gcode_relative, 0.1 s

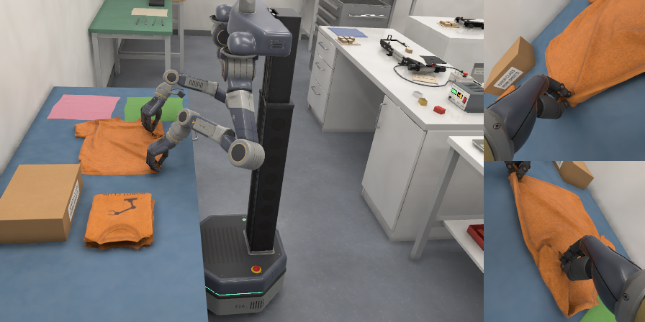R 382 -130 827, 0 0 -100, 78 63 0, 0, tips 13 49 121, 19 57 126, 2 56 125, -12 50 122, -28 52 110. L 356 164 817, 0 1 -100, -100 1 0, 0, tips 16 -51 120, 29 -53 124, 4 -56 126, -12 -50 122, -28 -52 109. Base. Camera 319 1610 1727, -17 -84 -52, -99 15 7

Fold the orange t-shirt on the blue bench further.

T1 G91 G1 X0.6 Y-0.5 Z6.8 A-0.1 B0.1 C-0.4 S0.0
T2 G91 G1 X1.6 Y0.0 Z3.7
